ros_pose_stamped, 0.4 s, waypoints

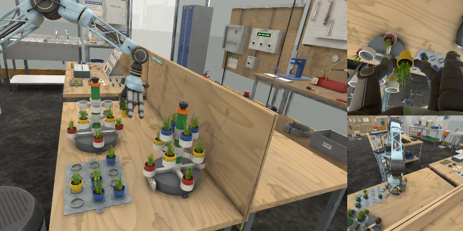R 637 -454 979, -27 4 -96, -13 -99 0, 41, tips 0 -33 176, 30 109 169, 0 31 178, -30 105 172. Camera -15 -1368 1408, 69 62 -37, 69 -72 10
pose: {position: {x: 0.6374, y: -0.4542, z: 0.9788}, orientation: {x: -0.988, y: 0.064, z: 0.137, w: 0.011}}
gripper: {position: 0.0406}
thumb: {thumb_x: 0.0000, thumb_y: -0.0326, thumb_z: 0.1761}
index: {index_x: 0.0303, index_y: 0.1092, index_z: 0.1695}
middle: {middle_x: 0.0000, middle_y: 0.0314, middle_z: 0.1779}
ring: {ring_x: -0.0303, ring_y: 0.1049, ring_z: 0.1722}

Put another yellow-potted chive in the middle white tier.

pose: {position: {x: 0.6639, y: -0.3551, z: 0.9875}, orientation: {x: -0.978, y: -0.154, z: 0.137, w: -0.020}}
gripper: {position: 0.0257}
thumb: {thumb_x: 0.0000, thumb_y: -0.0272, thumb_z: 0.1750}
index: {index_x: 0.0303, index_y: 0.1114, index_z: 0.1679}
middle: {middle_x: 0.0000, middle_y: 0.0241, middle_z: 0.1763}
ring: {ring_x: -0.0303, ring_y: 0.1106, ring_z: 0.1681}
